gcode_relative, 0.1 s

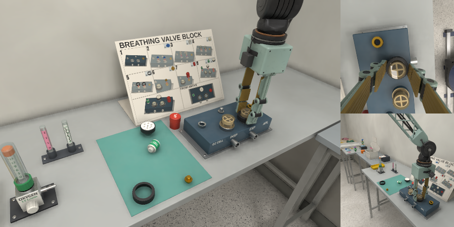R 776 -409 87, 0 1 -100, -97 25 0, 56. Base. Camera 367 147 512, 70 -43 -57, -50 -86 4

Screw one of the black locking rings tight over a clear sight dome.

G91 G1 X-0.9 Y-0.1 Z-0.2 A-0.1 B0.2 C-8.7 S47.0
